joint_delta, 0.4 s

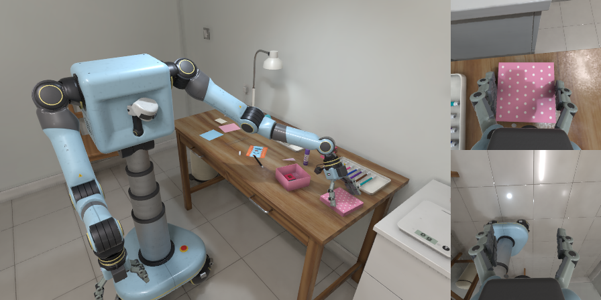R joints 29 0 86 0 -115 0, 508 -241 20, -5 0 -100, 0 -100 0, 104. L joints 46 35 36 44 -55 -42, 652 592 27, 57 -1 -82, -11 -99 -6, 101. Torso joints 403. Camera 1073 -269 755, -71 49 -50, 57 82 -1

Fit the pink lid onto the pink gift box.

L419526699445428701496
